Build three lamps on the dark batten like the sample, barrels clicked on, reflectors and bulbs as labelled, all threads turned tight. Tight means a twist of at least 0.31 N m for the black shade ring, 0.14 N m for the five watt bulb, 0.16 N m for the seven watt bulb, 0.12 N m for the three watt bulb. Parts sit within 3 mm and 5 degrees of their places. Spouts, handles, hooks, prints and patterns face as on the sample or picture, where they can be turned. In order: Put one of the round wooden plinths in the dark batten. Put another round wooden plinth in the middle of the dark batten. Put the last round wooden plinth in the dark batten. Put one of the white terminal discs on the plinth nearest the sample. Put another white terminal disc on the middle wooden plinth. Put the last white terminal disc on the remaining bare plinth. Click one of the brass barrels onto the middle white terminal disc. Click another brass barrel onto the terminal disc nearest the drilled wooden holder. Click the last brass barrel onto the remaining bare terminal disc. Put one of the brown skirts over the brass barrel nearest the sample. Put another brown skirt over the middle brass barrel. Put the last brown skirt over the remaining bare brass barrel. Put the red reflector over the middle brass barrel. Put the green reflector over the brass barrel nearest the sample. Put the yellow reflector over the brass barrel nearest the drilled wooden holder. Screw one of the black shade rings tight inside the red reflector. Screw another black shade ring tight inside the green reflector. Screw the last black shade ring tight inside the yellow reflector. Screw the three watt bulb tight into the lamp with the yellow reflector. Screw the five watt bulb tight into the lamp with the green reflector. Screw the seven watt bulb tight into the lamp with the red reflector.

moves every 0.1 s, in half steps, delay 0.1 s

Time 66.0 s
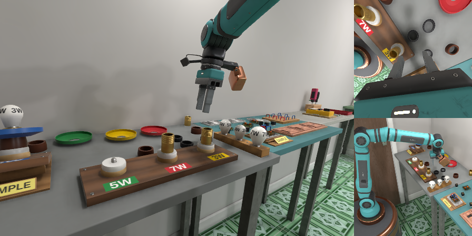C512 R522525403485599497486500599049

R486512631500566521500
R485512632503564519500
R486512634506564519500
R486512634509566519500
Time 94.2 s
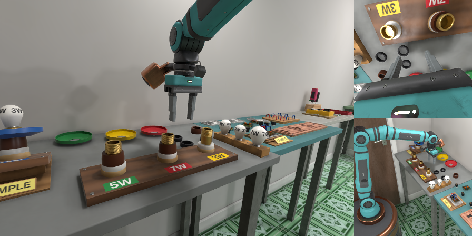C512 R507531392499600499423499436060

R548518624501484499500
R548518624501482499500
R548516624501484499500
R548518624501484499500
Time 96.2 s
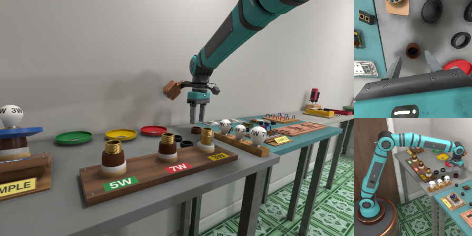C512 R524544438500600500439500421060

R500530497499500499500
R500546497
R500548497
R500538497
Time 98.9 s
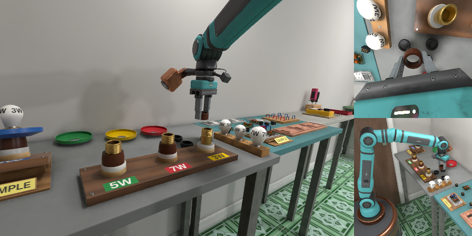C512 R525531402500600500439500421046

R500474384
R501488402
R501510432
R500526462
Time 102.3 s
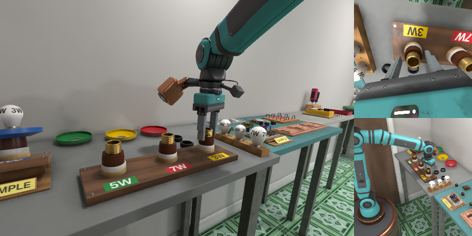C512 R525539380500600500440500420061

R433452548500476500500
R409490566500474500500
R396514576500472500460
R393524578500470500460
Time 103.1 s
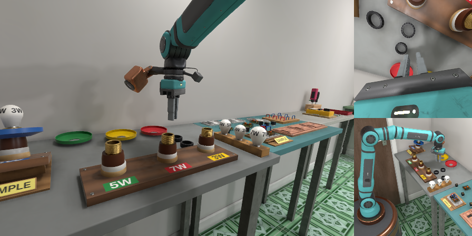C512 R493535403501600500469500405018

R407536568501474501500
R435542548500478500500
R463546528500486500500
R487532509501492501500
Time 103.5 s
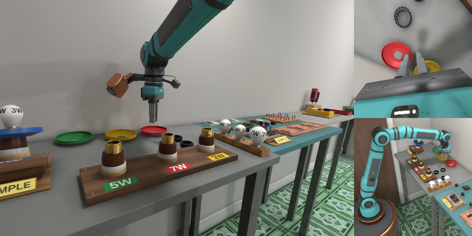C512 R478542415501600500485500401018

hold
hold
hold
hold
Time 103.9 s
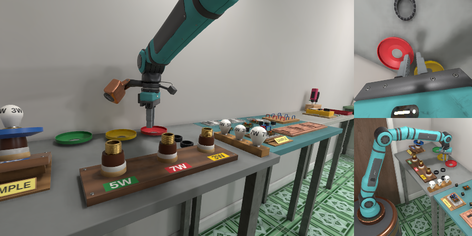C512 R477545415500600501487501401018

R503510500
R503522500499500501500
R503530500
R500528500
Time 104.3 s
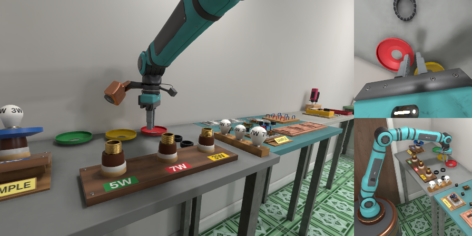C512 R477548416500600500487500401018

R501524499
R501520499
R501512499
hold
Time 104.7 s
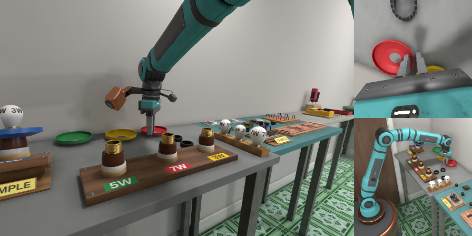C512 R478552416500600500487500401018

hold
R501498499500500500482
hold
hold
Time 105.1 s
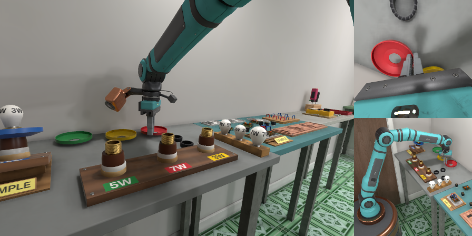C512 R478553416500600500487500401001

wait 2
R499496499
R499490499500502500500
R500474497500508500500
R503454494500518500500
R504434486500530500500
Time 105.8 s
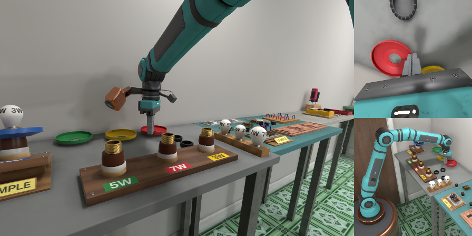C512 R477551416500600500484500401001

R503424473500540500500
R505426455500546500500
R506436438500548500500
R508452425501548499500
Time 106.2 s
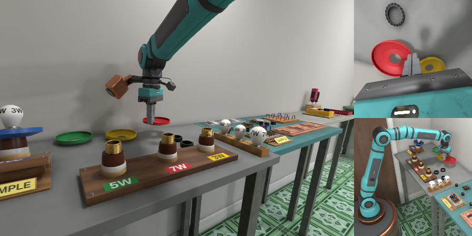C512 R478539411500600499461499408001

R510462418501546499500
R511470414500546500500
R511474414500546500500
R510474413500548500500
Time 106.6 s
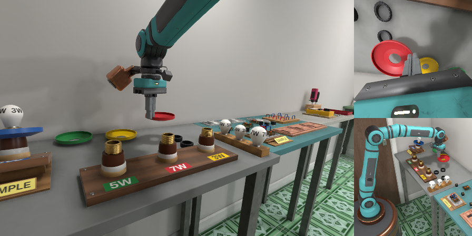C512 R480532397500600500436500423001

R509476411500548500500
R510474413500548500500
R510476413500546500500
R510476413500546500500
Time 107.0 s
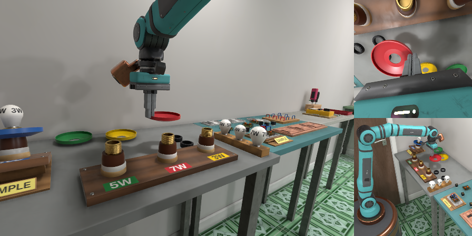C512 R481529383500600500419500442001

R510476413500546500500
R510480416500546500500
R508488420500544500500
R509510438499538499500
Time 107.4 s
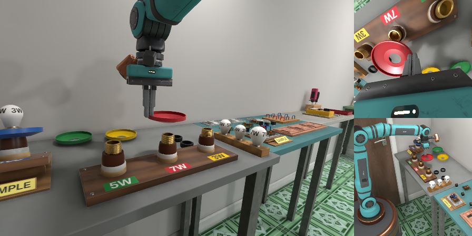C512 R483525366500600500404500470001

R506524459499530499500
R504526483
R502514493500508500500
hold
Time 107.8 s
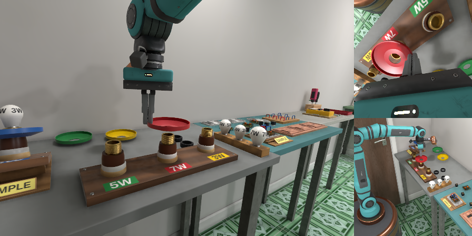C512 R483529360500600499401500487001

hold
hold
R501506499
R500516497
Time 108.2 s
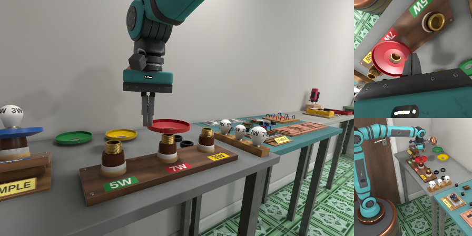C512 R483529360500600500401500487001

R500526497
R501530499
R501530499
R501526499500500500517
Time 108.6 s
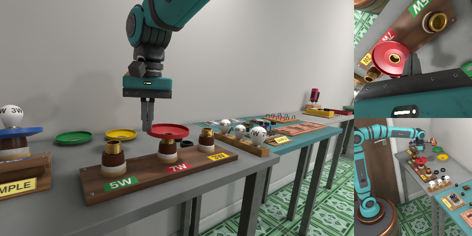C512 R483534359500600500401500487001

R501516499
hold
hold
R501494499
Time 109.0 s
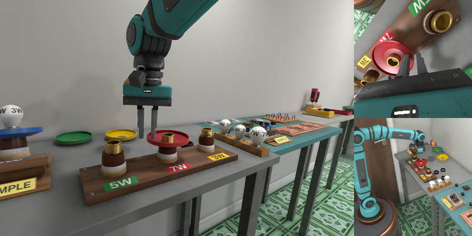C512 R483537359500600500401500487018

R501480499500502500500
R497460500500506500500
R486438505500516500500
R468428513501528501500
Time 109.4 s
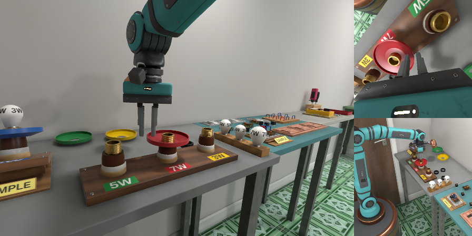C512 R483533359500600500401500489018

R442450525500538500500
R418480534500544500500
R400510542500546500500
R394522544500546500500
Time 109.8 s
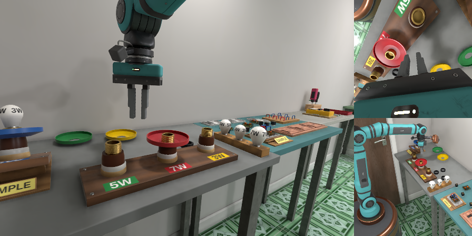C512 R472526364500600500401500512018

R396526543500546500500
R396528546500546500500
R397530544500546500500
R396528543501546501500
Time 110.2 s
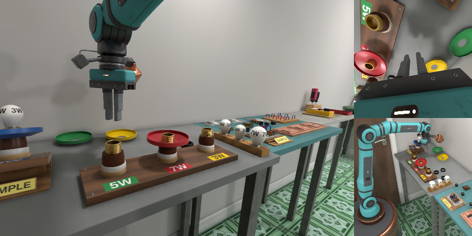C512 R454531372500600500408501540018

R396528543501546501500
R396528543501546501500
R402532543500546500500
R412538540500544500500
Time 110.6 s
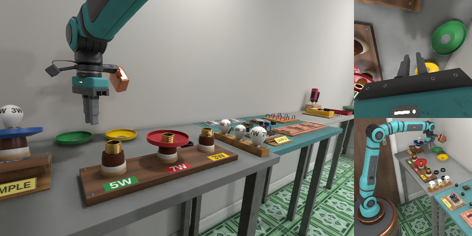C512 R435536380500600500423500564018

R436544528500536500500
R464546514501526501500
R488530505
R499514501
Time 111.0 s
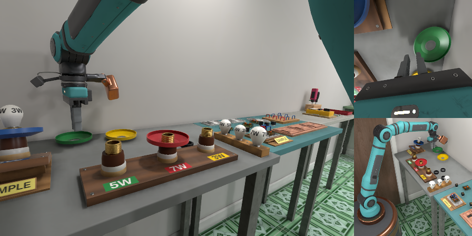C512 R424544385501600500438500579018

hold
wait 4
R503496500
R506496500
hold
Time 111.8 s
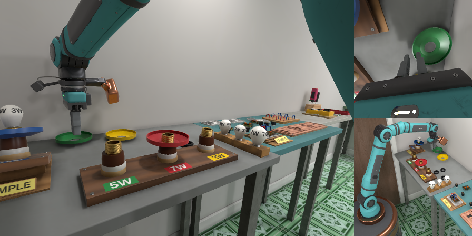C512 R424545385500600500439500579018

hold
R501496499
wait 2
R500508500500502500500
R500520500
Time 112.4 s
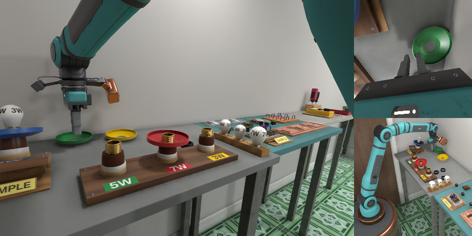C512 R424545385500600500439500579018

R500528500
R500526500
R501520499
R501518499
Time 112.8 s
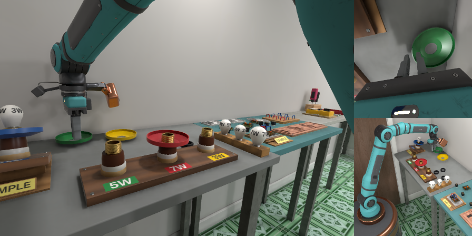C512 R424550385500600500439500580018

R503512500
R503504500499500501482
hold
hold
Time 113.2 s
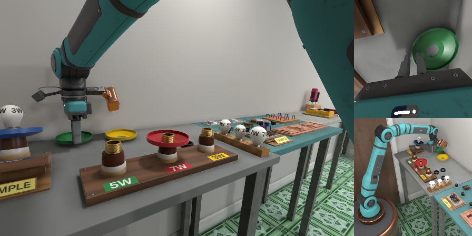C512 R424552385500600500439500580002

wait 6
R501494499
R501490499
R503476497
R507458496
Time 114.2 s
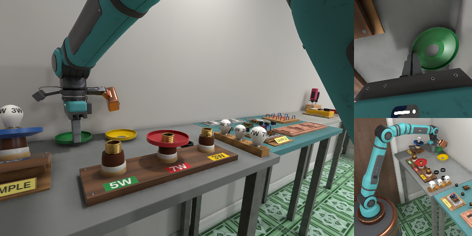C512 R424552385500600499439500580002

R523432487
R542414475
R569418457
R589436444500498500500
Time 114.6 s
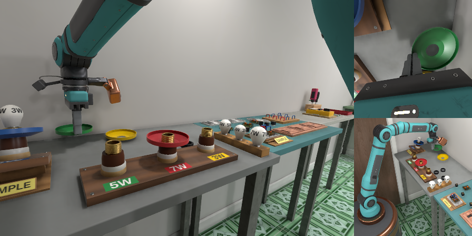C512 R427543383500600499439500580002

R599456437500480500500
R601464436500456500500
R597468437500428500500
R595468438501408499500
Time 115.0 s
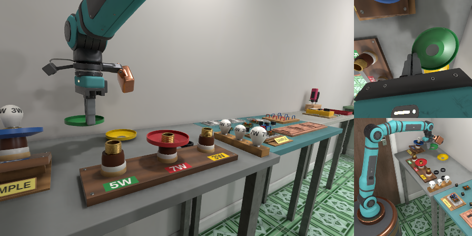C512 R445533372500600500428500569002

R592468441500396500500
R592470441500392500500
R592470441500392500500
R592472441500394500500
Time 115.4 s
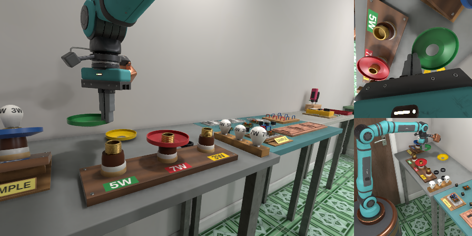C512 R461528361500600500401500514002

R588476445500398500500
R577488451499408501500
R557508465499428501500
R534524478499448501500
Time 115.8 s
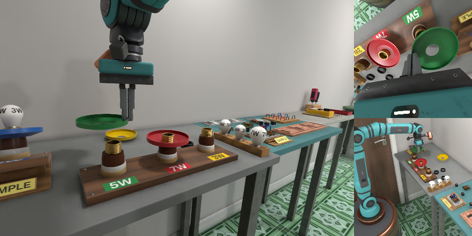C512 R474525353500600500408500460002

R515526489500470500500
hold
hold
hold
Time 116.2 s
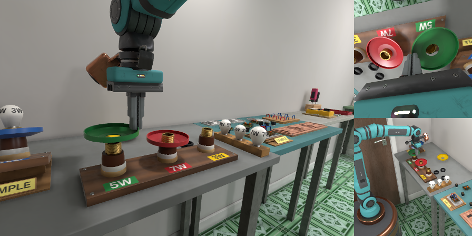C512 R478529350500600500421500439002

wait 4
R499498499
hold
hold
hold
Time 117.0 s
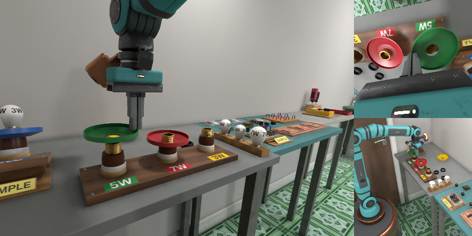C512 R478529350500600500420500440002

R503506500
R504516502
R504528502
R503532500
R501532499
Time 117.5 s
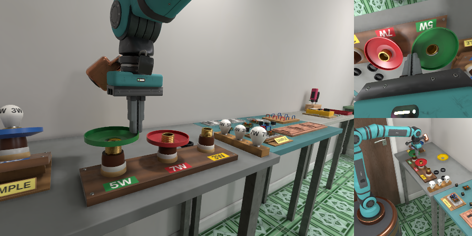C512 R478532350500600500420500440002

R501528499500500500516
R501516499
hold
hold
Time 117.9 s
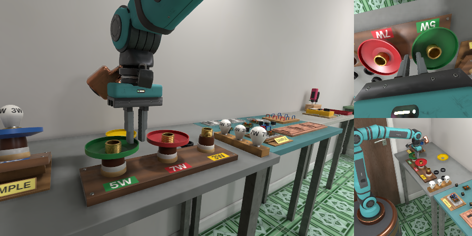C512 R478537350500600500420500440018

R501496499
R501482499
R500464500500496500500
R495440510500488500500
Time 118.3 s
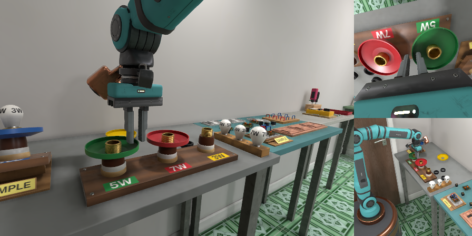C512 R478535350500600500421500439018

R486432523501476501500
R471450548500468500500
R457478571500464500500
R445510591500460500500
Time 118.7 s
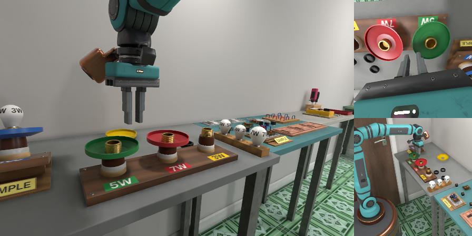C512 R474526357500600500432500427018

R440526600500458500500
R438534602500456500500
R438536602500458500500
R438536602501456501500
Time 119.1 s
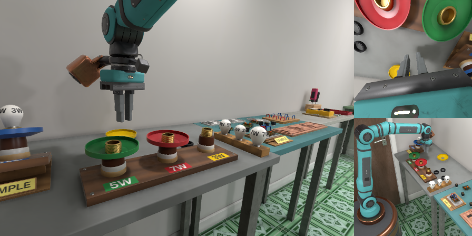C512 R463531375501600499453500412018

R440536600501456501500
R443540595501458501500
R449546584500462500500
R466548558500470500500
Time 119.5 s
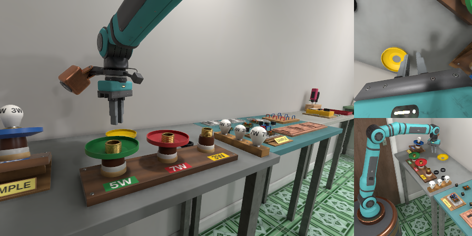C512 R452539392500600500477500403018

R482546530500480500500
R495528510501490501500
hold
R501500499
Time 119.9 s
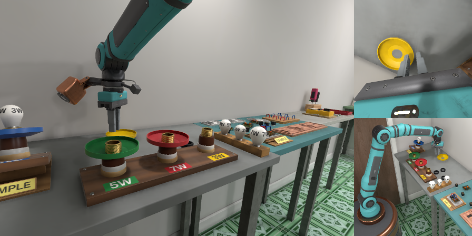C512 R450545396500600500487500401018

hold
hold
R501510499
R501520499
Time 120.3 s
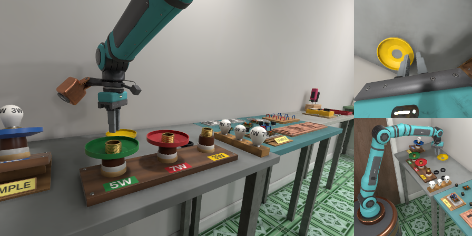C512 R450546396500600500487500401018

R501528499
R501526501
R501522501
R501520499
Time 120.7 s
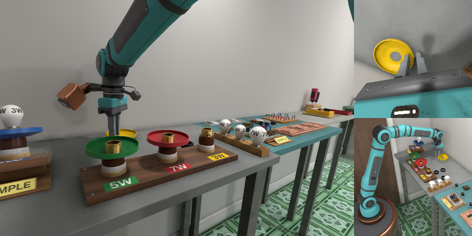C512 R450551397500600500486500401018

R501512499
hold
hold
R501498499500500500482
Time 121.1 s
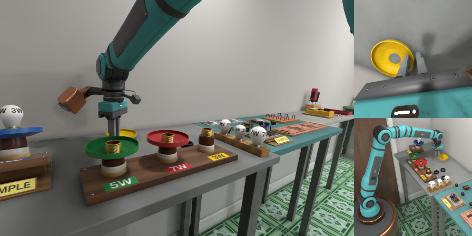C512 R450552396500600500486500401018

hold
hold
hold
R501496499
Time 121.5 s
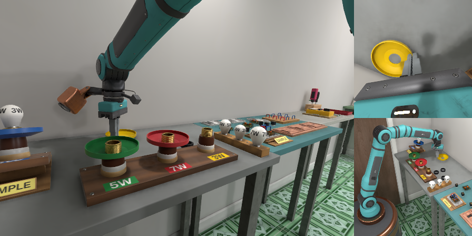C512 R450553396500600500486500401001

R501494499
R501490499
R503474500500502500500
R507456499500506500500
R525432491500512500500
